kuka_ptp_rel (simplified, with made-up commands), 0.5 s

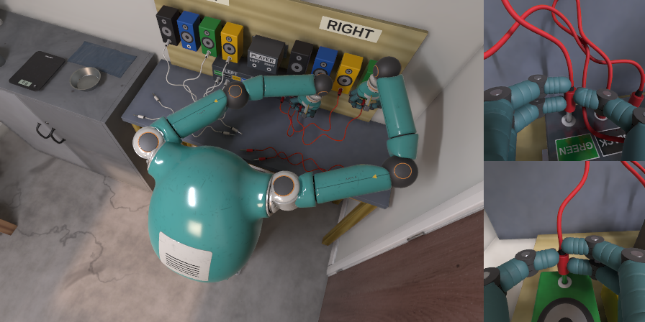R joints 122 95 -71 95 104 -100 -61, 505 -394 1104, 21 0 -98, -1 100 0, 4, tips 0 -14 130, 12 5 132, -12 10 131. L joints 135 -5 -84 35 96 -97 -27, 507 -187 966, 18 19 -96, 4 98 21, 4, tips 0 17 131, 12 -2 132, -12 -5 134. Torso joints 407. Base. Camera -293 -224 1978, 43 16 -89, 36 -93 1

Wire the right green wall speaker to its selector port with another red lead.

R: PTP_REL {A1 -0.54, A2 -4.70, A3 -0.15, A4 -6.65, A5 -2.02, A6 0.02, A7 -2.37}
R: GRIP(0.0)
R: SET_thumb({thumb_x 0.0, thumb_y 1.5, thumb_z -1.5})
R: SET_index({index_x 0.0, index_y -2.2, index_z -1.0})
R: SET_middle({middle_x 0.0, middle_y -1.5, middle_z -0.4})
L: PTP_REL {A1 0.44, A2 -9.33, A3 -0.43, A4 -22.23, A5 -1.21, A6 -0.41, A7 -13.05}
L: GRIP(0.0)
L: SET_thumb({thumb_x 0.0, thumb_y -3.4, thumb_z -2.5})
L: SET_index({index_x 0.0, index_y 2.0, index_z -2.2})
L: SET_middle({middle_x 0.0, middle_y 2.3, middle_z -2.2})
SET_base({forward -0.4, left 0.0, turn_left -0.03})
